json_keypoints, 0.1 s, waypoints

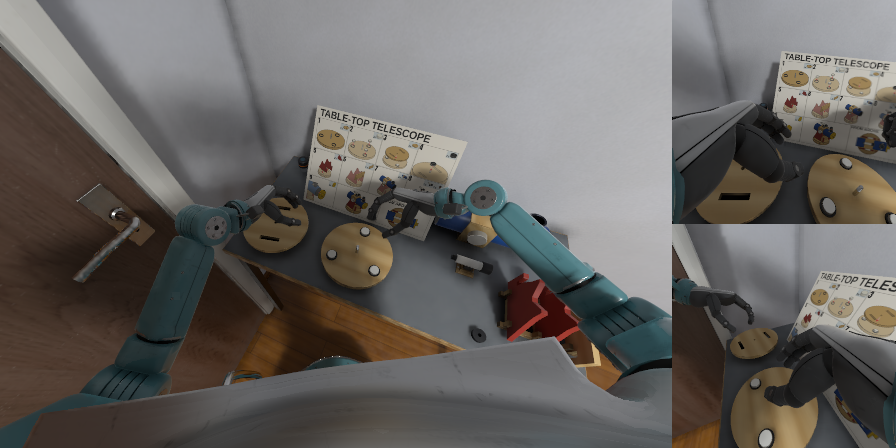R 435 -155 172, -24 66 -71, 94 34 0, 43, tips 15 18 124, 24 76 125, 6 76 125. L 498 45 171, 0 -70 -71, -100 0 0, 42, tips 15 -18 125, 24 -76 126, 6 -76 125. Base. Camera 130 -9 654, 55 -7 -83, -13 -99 0
{"right": {"points": [464.2, -234.7, 257.2, 405.9, -165.7, 172.3, 464.7, -144.4, 172.2], "thumb": [15.2, 18.4, 124.2], "index": [23.9, 75.6, 125.5], "middle": [6.2, 76.1, 125.5]}, "left": {"points": [498.3, 129.0, 256.7, 467.2, 45.0, 171.0, 529.6, 44.9, 171.2], "thumb": [15.2, -18.2, 124.6], "index": [23.9, -75.6, 125.6], "middle": [5.9, -75.7, 125.2]}, "base": [0.0, 0.0, 0.000]}

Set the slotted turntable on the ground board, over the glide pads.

{"right": {"points": [429.3, -264.6, 245.8, 370.9, -195.6, 160.9, 429.9, -174.2, 160.9], "thumb": [15.3, 18.1, 124.2], "index": [23.9, 75.7, 125.4], "middle": [6.2, 76.2, 125.4]}, "left": {"points": [493.1, 147.6, 248.1, 465.4, 80.8, 147.2, 528.2, 76.9, 152.3], "thumb": [15.4, -18.1, 124.6], "index": [23.8, -75.6, 125.6], "middle": [5.9, -75.8, 125.2]}, "base": [0.0, -0.5, 0.000]}
